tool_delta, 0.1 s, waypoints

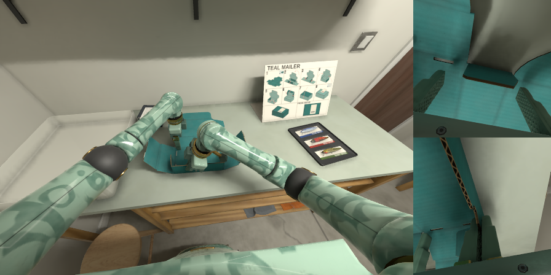R -72 490 276, -42 91 1, 8 5 -100, 3. L -134 512 442, 0 100 0, -9 0 100, 100. Base. Head -6 49. Camera 549, 0 75 66, 100 0 0

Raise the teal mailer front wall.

R502500505500500500497 L521492500499500498500 B499500500 E499500
